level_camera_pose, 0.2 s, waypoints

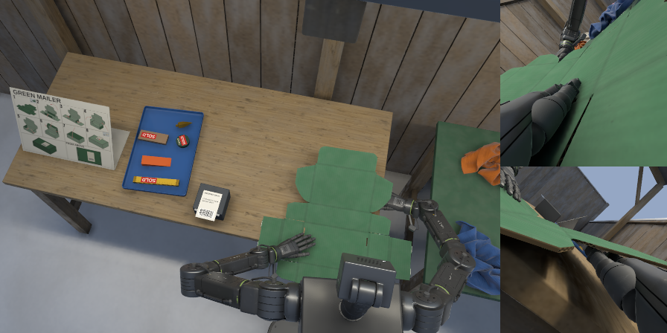R 467 1804 678, -50 83 25, -78 -55 30, 26, tips 47 86 63, 22 121 81, 4 129 86, -15 122 82, -33 103 72. L 136 1839 491, 33 93 14, -84 36 -40, 28, tips 46 -88 62, 22 -124 77, 3 -133 80, -15 -124 77, -34 -105 70. Base. Camera 2594, -2 90 43, 100 2 0
R617951420450583525422445530026t500500500i500500500m500500500r500500500l500500500 L534960373533593514416536460028t500500500i500500500m500500500r500500500l500500500 B500500500

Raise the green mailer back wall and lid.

R617950417464592516414461531025t499501498r500500499 L534963371530595511416532456014t502502502i502510510m501511512r498507508l501503503
